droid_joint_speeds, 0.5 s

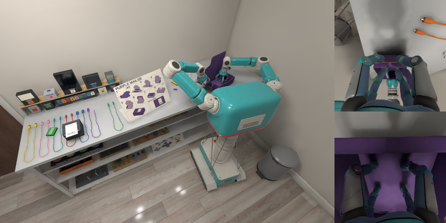R joints 93 47 -81 88 -84 83 83, 519 -159 15, 0 1 -100, -92 39 0, 70, tips 0 -42 123, 37 0 122, 0 42 123, -41 0 123. L joints 128 70 -109 129 112 -39 -38, 394 110 127, 18 -45 -87, 42 84 -35, 37, tips 0 25 123, 26 0 123, 0 -25 123, -25 0 123. Torso joints 298. Base. Camera -615 736 973, 66 -19 -73, -28 -96 0

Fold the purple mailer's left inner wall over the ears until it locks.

[0.13, 0.06, 0.06, 0.00, 0.14, 0.13, -0.02, 0.00, 0.000, -0.040, 0.000, 0.055, 0.000, -0.010, 0.000, 0.043, -0.008, -0.057, 0.000, -0.005, -0.01, 0.03, -0.02, 0.03, -0.04, 0.03, 0.02, 0.61, 0.000, 0.013, 0.001, 0.012, 0.000, 0.000, 0.000, -0.013, 0.000, -0.014, 0.000, 0.000, 0.002, 0.000, 0.000, 0.000]
